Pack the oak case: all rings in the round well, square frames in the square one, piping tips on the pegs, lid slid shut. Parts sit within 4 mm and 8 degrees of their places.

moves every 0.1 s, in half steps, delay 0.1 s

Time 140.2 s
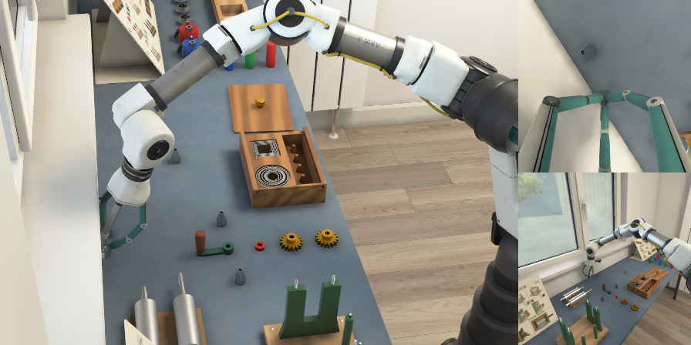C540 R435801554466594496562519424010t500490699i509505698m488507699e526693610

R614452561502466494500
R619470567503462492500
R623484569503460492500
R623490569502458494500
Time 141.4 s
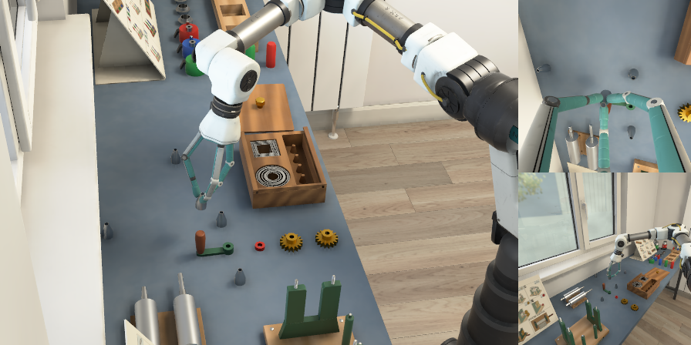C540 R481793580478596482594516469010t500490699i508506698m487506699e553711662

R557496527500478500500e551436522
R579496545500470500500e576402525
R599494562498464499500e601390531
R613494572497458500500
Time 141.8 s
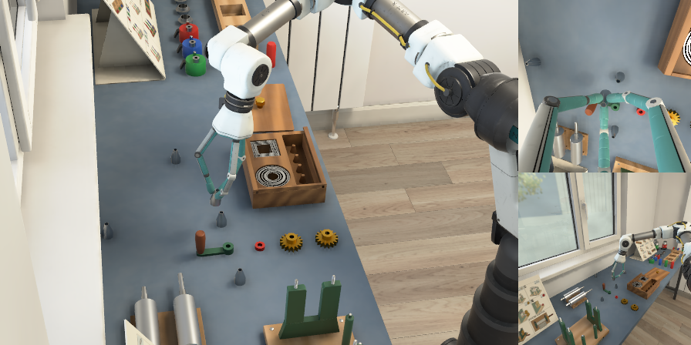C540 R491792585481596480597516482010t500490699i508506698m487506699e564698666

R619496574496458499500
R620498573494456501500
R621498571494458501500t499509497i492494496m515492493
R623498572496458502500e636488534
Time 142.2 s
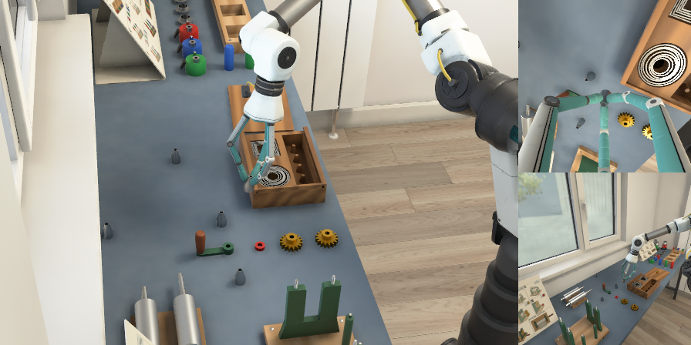C540 R510792596486595473599516505009t500490698i508505698m488506699e585687672

R621504571496462502500e639508534
R623512569496464502500e639518530
R608526562496472502500t499509497i492496497m512491495
R586540545497482500500
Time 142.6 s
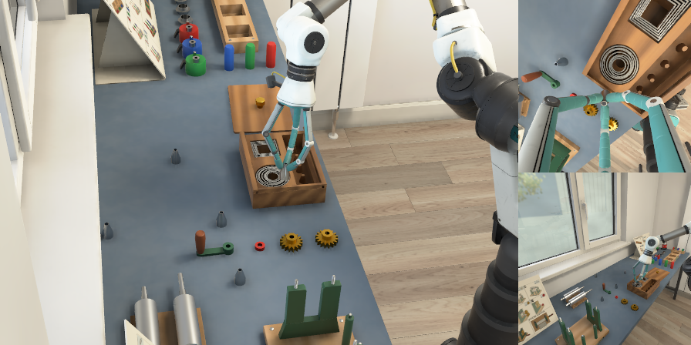C540 R529793608490594468595519525009t500490699i508505698m489507698e608688677

R556542528
R529530514
Rt499509497m513490494
hold
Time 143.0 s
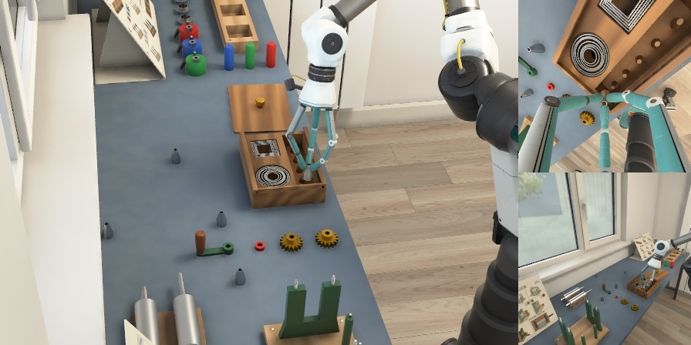C540 R538799613491594467593519530009t500490699i508505698m489507698e613689677

hold
hold
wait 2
R500498497
R498500496
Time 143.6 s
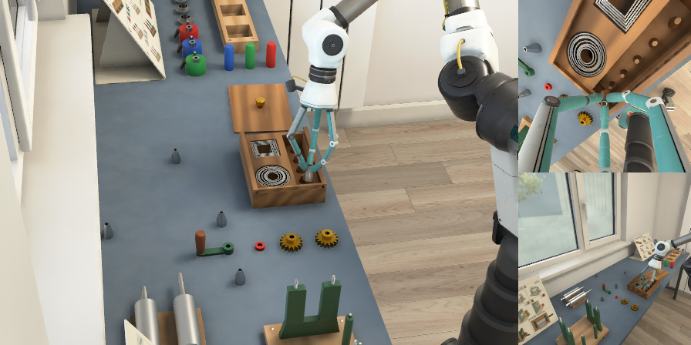C540 R539799613492594467593519530009t500490699i508505698m489506698e613689677

hold
hold
Rt499509497i493497497m512489494
hold
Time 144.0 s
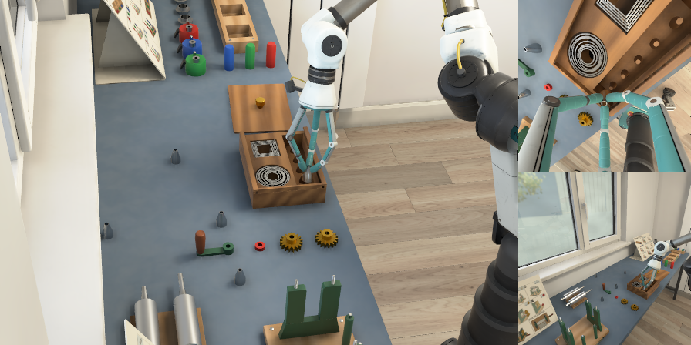C540 R538799613492594467593519530009t500490699i508505698m489506698e612689677

hold
R501512496
R500528493
R500542493
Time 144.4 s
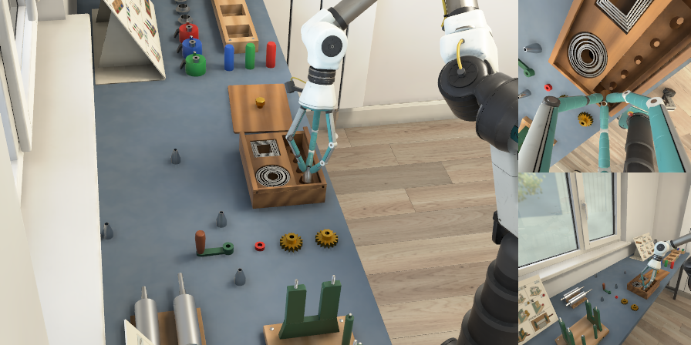C540 R538801613492594467593519530009t500490699i508505698m489506698e611689678

R499544494
R500534497
R503524500t499507498i496497499m510493496
R502520501t500504499i500499501m506499499
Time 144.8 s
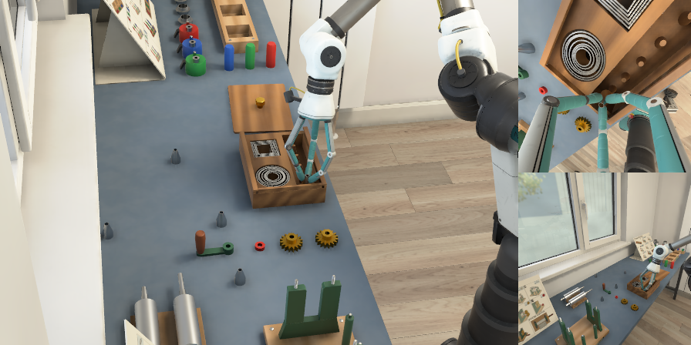C540 R538806612491594467593519530011t500488699i507505697m485503698e608691678

Rt500501500i502501501m504503500
Rt500501499i503501500m504502499
Rt500498500i503502501m499500500
Rt500497500i503502501m498501500
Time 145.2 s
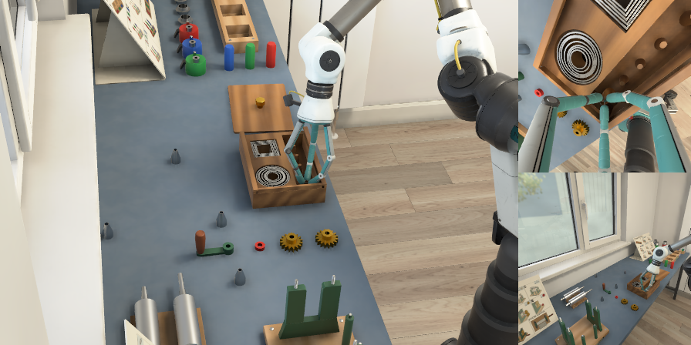C540 R538809612492594467593519530012t500489699i509506698m487507698e607692678

Rt500498500i502501500
Rt500497500i502501500m500501500
Ri502501501
Rt500498501i502501501m500501501
Ri502501501
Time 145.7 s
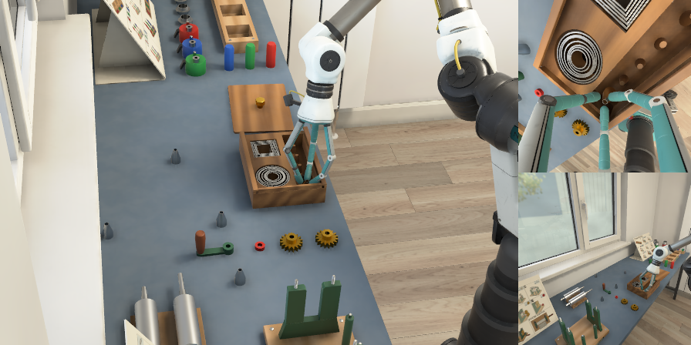C540 R538808612492594467593519530020t500484700i514508699m486508699e607691678

hold
Rt500499500
R501484498
R500458497i501500500
R478440489500502500500t500497500i504502500m497502500
R442438478501508498500e464502499
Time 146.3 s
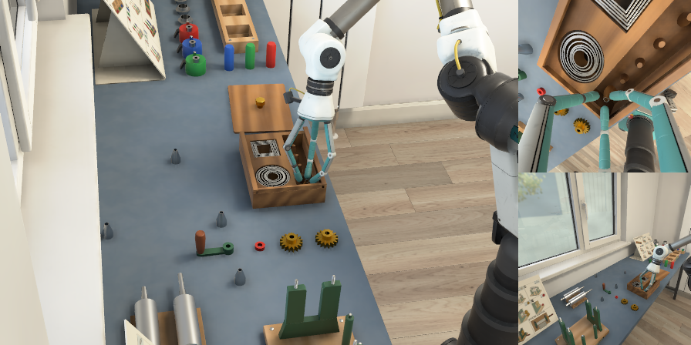C540 R537804612491594467593519530023t500482700i515509699m485509699e609690678

R406454466502516497500e418514497
R381472456502526494500t500499500
R372488451502536494500
R370498450502542494500
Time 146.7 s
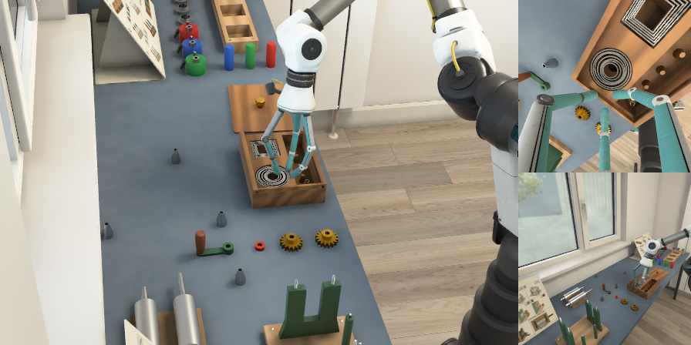C540 R520798606491595469597516519028t500480700i518510699m483510699e593692676

R373502450504546495500
R376504452502548497500
R379504452502548497500e393570477
R383504454502548497500e399586476
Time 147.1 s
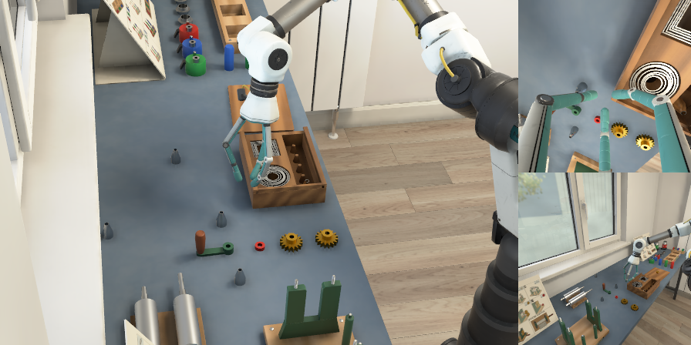C540 R499799599486596474599512494028t500480700i518510699m483510699e574699672

R384504455502548497500e403604474
R386504456501550498500e409618469
R387504458500550500500
R386504456500550500500
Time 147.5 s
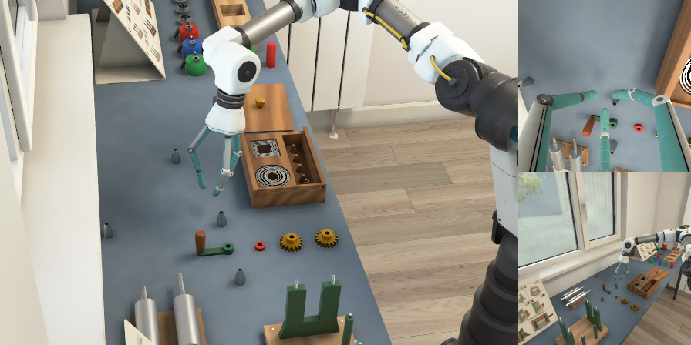C540 R480800592482596479594510467028t500480700i518510699m483510699e558717667

R383504457500548500500
R380504455500548500500
R378504453499548502500
R376502452499548502500
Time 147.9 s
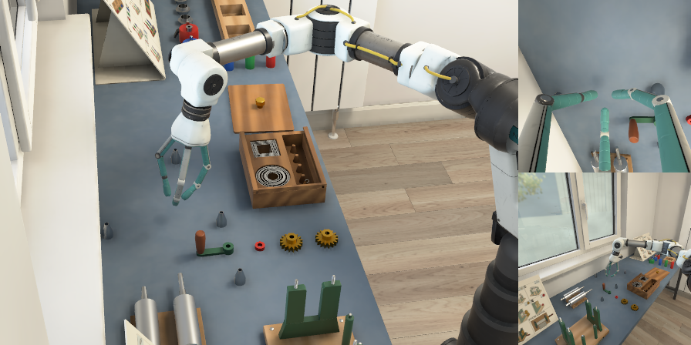C540 R460802585478596483582509443028t500480700i518510699m483510699e544741654

R375504451499544502500
R374506453500542503500
R384512455500532503500
R401516463501522506500
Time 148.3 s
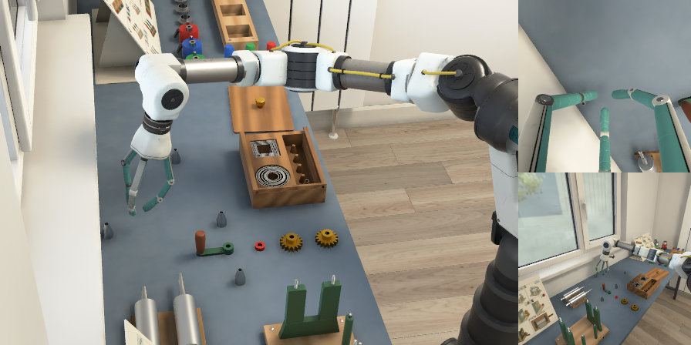C540 R439803577475596488566508426028t500480700i518510699m483510699e532750634

R430516474
R461508486
R484500495500500503500
hold
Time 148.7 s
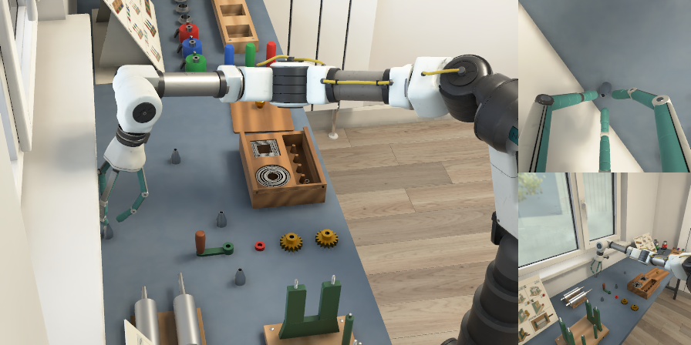C540 R430806574473596489563509423028t500480700i518510699m483510699e527750624

hold
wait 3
R504496501
R506494502
hold
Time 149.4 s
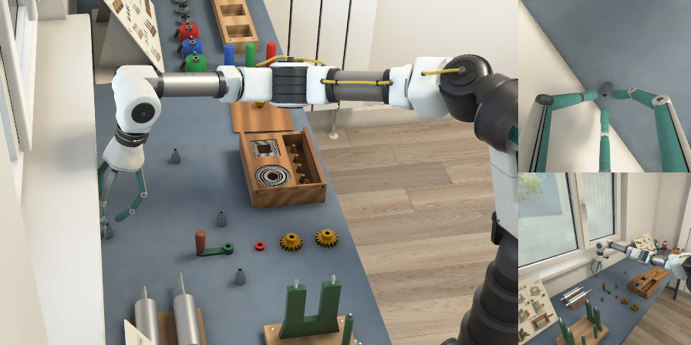C540 R429806574473596489563509423028t500480700i518510699m483510699e527750624

hold
R503496500
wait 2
R497516498
R492534497502502501500
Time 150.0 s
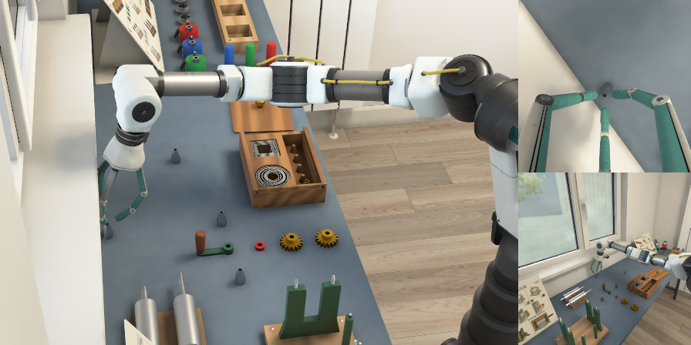C540 R429805575473596489563509423028t500480700i518510699m483510699e527750624

R492540497
R497532498t500502500i498499500m502499500
R501520498t500504499i495497499m504497499
R503512500499500502500t500502500i499499500m501499500
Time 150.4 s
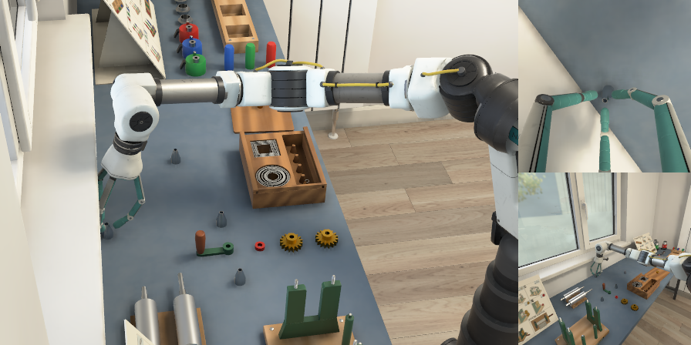C540 R428811574473596490562510422025t500481700i517510699m484510699e527752623

R503506500t500503499i497498499m503498499
Rt500499501i501501501m499500501
hold
Rt500501501i499499501m501500501
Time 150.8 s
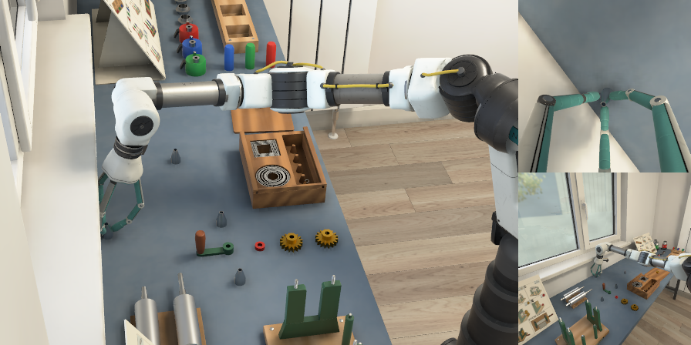C540 R428813574472596490562509422023t500482700i515509700m485508700e528753623

Rt500506500i495497500m505498500
Rt500506500m505497500
Rt500503499i496498499m503498499
Rt500506497i492495496m508495496
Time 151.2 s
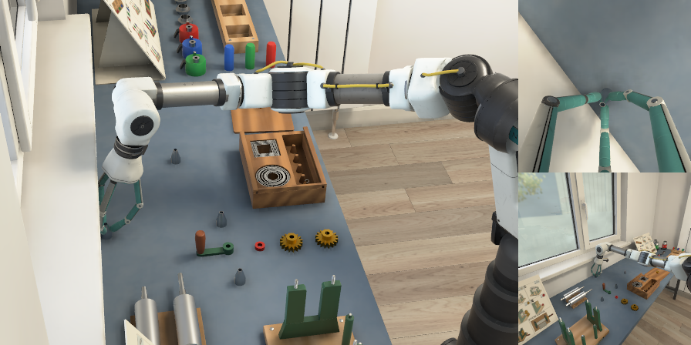C540 R428813574472596490562509422014t500487700i512507700m488507700e528753623

Rt500510495i487493494m513492494
R506492499t500511496i487493495m514492494
R513470502i489493496
R526444509
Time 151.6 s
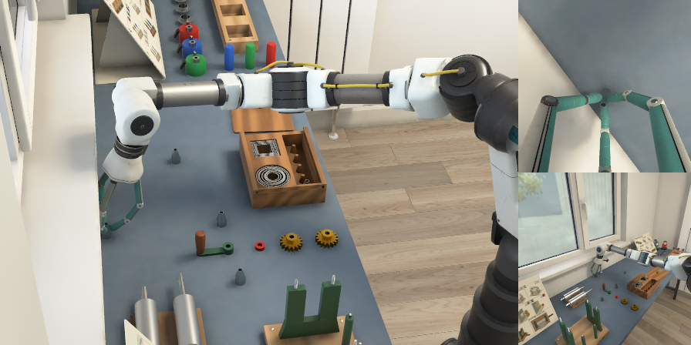C540 R428812574473596490562509422010t500489698i509505698m490507699e528753624

R551420525500494500500i490494496m513491494
R577414544501488498500
R601428559502478497500
R615448569504470495500
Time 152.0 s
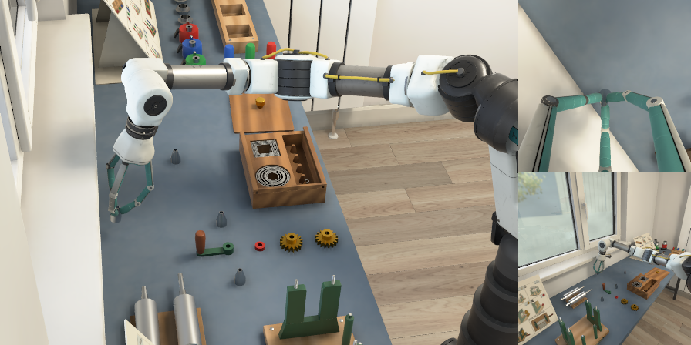C540 R438800580473596489566510426010t500489698i509505698m490507699e532748635

R622468574504462495500i489494496m512490495
R624482578504456495500
R626490579502452494500
R627492577502450494500
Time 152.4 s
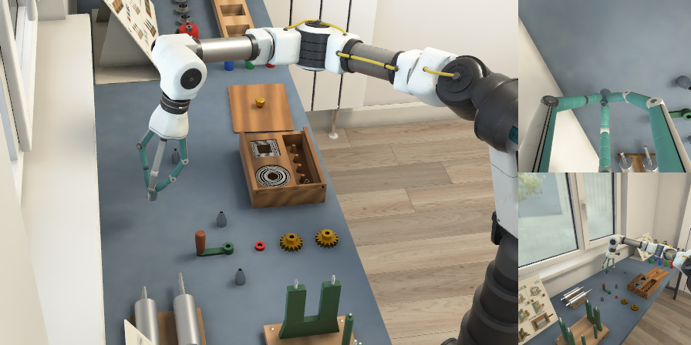C540 R458797592478596485581510442010t500488698i509505698m490506699e545738656

R625492576502450494500
R623492575501450496500e599332565
R621494575500450497500
R620494577498450496500
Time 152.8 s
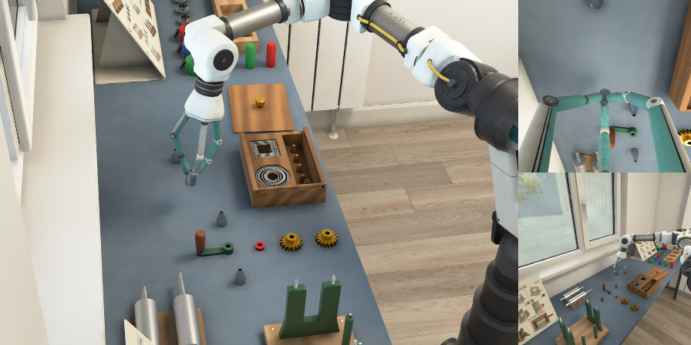C540 R478796604485597482594509468010t500488698i509505698m489506699e562711668

R622496581497450498500
R623496579497450498500
R623496579496450499500
R624494578496450499500
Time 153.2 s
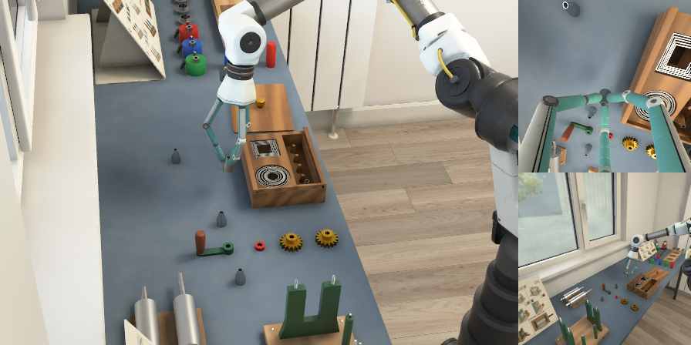C540 R497796617491597477600508495010t500488698i509505698m489506699e579695673

R626496579496452499500t500509497m513489494e613478525
R626496579494454501500e614488524
R626500579494458501500e615496519
R622506577494462501500e610500516
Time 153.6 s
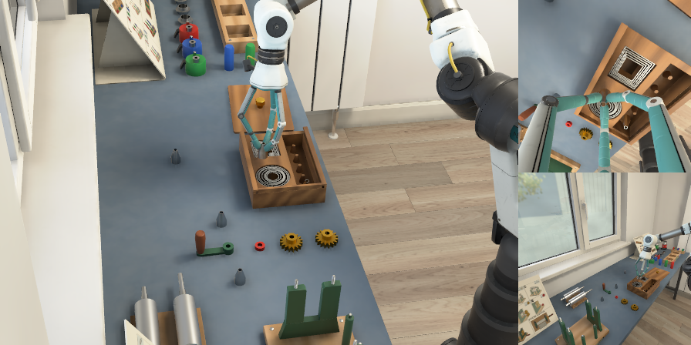C540 R517795630497596473598509520010t500488698i509505698m489506699e599691677

R607518563497474500500e592504510
R585526550498484499500
R553522529
R527512514
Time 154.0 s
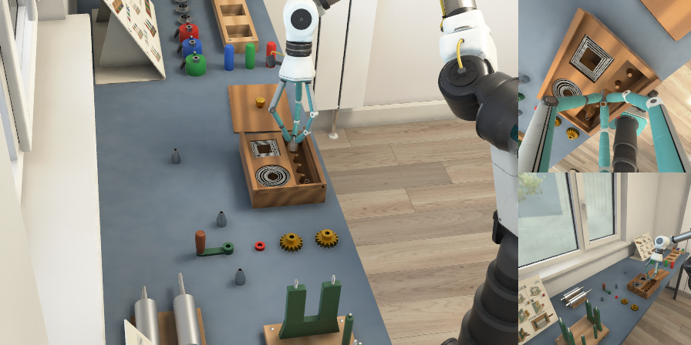C540 R533799640500596471594510531010t500488698i508505698m489506699e613691678

Ri491495496
hold
hold
hold
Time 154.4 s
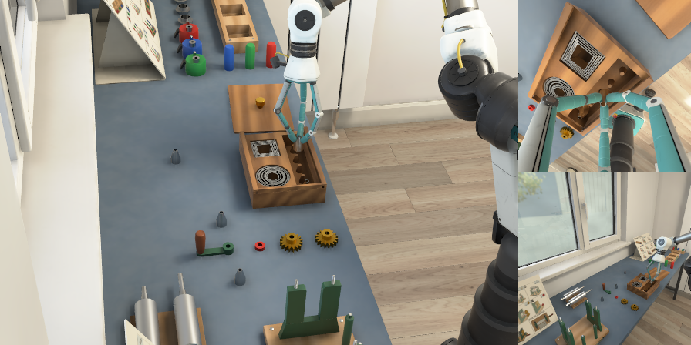C540 R534800640501596471594509532010t500488698i508505698m489506699e613691678

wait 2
R500500497
hold
Ri492494497
R500498497
hold
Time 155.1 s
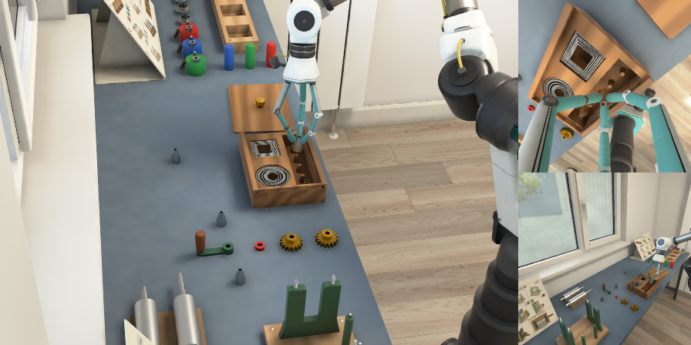C540 R533800640501596471594509532010t500488698i509505698m489506699e613691678

hold
R500512500
R500526503
R500542503t499510497i492495497m514489493
R500548500
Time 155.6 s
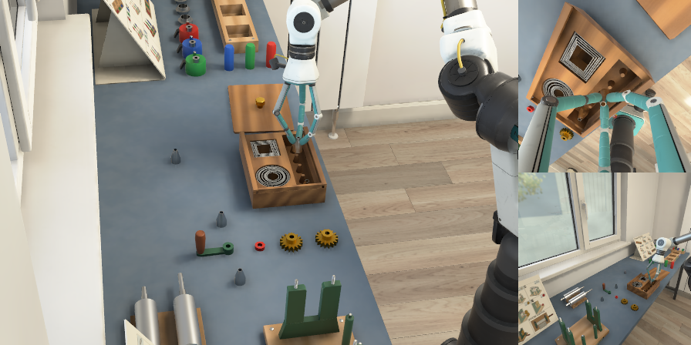C540 R533802640501596471594509532010t500488698i509505698m489506699e611692679

R501540498
R501526498t499507498i494497498m510492496
R502512497t500503499i498499499m503497498
Rt500499500i500501500m499500500
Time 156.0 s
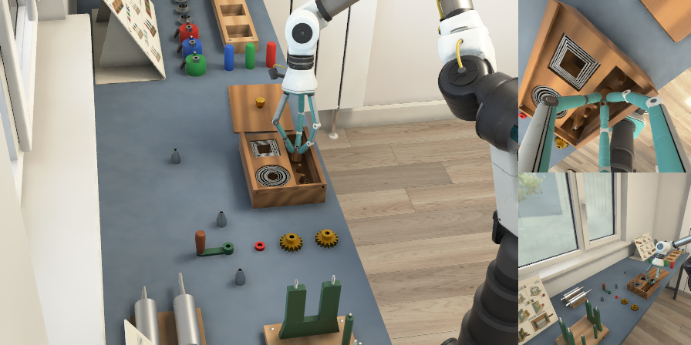C540 R533809641501596471594509532011t500488699i509505698m490506699e609694679

Ri501501500m499501500
Rt500498500i502501500m499501500
Rm499501500
Ri502501500
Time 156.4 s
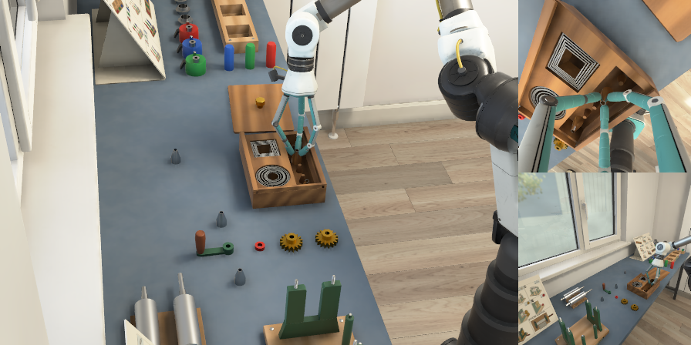C540 R533809640501596471594509532015t500486699i511506698m488507699e609694679

Rt500499500i502501500m498501500
Ri502501501
Rt500499501i502501501m499501501
hold
Rt500499500
hold
R500484497
R500456493
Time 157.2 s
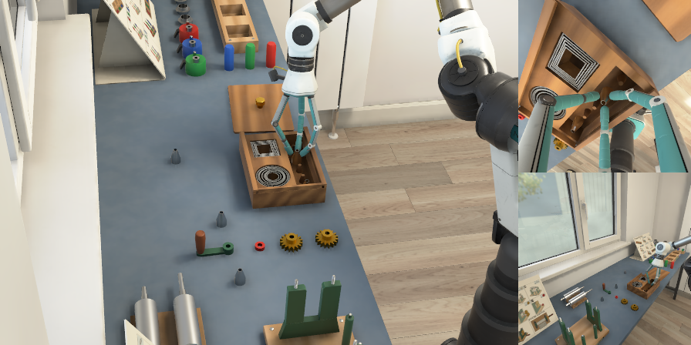C540 R533809641501596471594509532020t500484699i514508699m486508700e609694679

R491442469502502501500t500496500i503502500m497502500
R479446428504502501500
R465462388506506499500t500498500e434490492
R456480364508508499500e404498489
